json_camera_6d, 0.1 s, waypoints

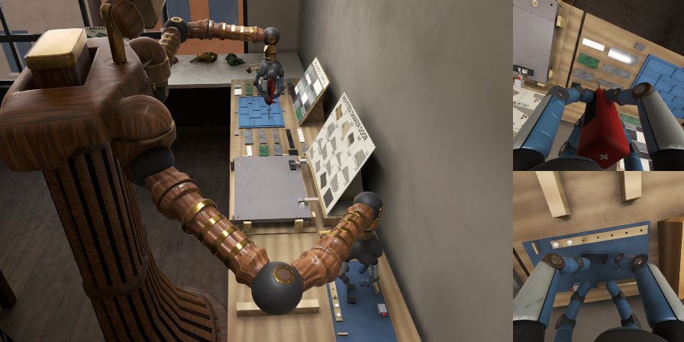R 314 331 1275, 1 82 57, 81 -34 48, 49, tips 0 -35 179, 34 -1 178, 1 33 179, -34 -1 179. L 65 -372 1950, 0 81 58, -93 -22 31, 35, tips 0 31 176, 26 -1 176, -2 -24 176, -29 1 176. Base. Camera 1097, -1 -82 -57
{"right": {"position": [0.314, 0.331, 1.275], "rotation": [-0.586, -0.456, 0.670, 0.810, -0.337, 0.479], "gripper": 0.049, "thumb": [0.000, -0.035, 0.179], "index": [0.034, -0.001, 0.178], "middle": [0.001, 0.033, 0.179], "ring": [-0.034, -0.001, 0.179]}, "left": {"position": [0.065, -0.372, 1.950], "rotation": [-0.377, 0.538, -0.754, -0.926, -0.219, 0.307], "gripper": 0.035, "thumb": [0.000, 0.031, 0.176], "index": [0.026, -0.001, 0.176], "middle": [-0.002, -0.024, 0.176], "ring": [-0.029, 0.001, 0.176]}, "base": [0.000, 0.000, 0.000]}

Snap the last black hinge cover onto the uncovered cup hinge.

{"right": {"position": [0.313, 0.341, 1.275], "rotation": [-0.580, -0.462, 0.671, 0.815, -0.338, 0.472], "gripper": 0.058, "thumb": [0.000, -0.039, 0.179], "index": [0.038, -0.001, 0.179], "middle": [0.001, 0.037, 0.179], "ring": [-0.039, -0.001, 0.179]}, "left": {"position": [0.064, -0.373, 1.950], "rotation": [-0.377, 0.538, -0.754, -0.926, -0.219, 0.307], "gripper": 0.021, "thumb": [0.000, 0.008, 0.164], "index": [-0.007, 0.000, 0.154], "middle": [-0.002, 0.006, 0.156], "ring": [0.004, 0.002, 0.155]}, "base": [0.000, 0.000, 0.001]}
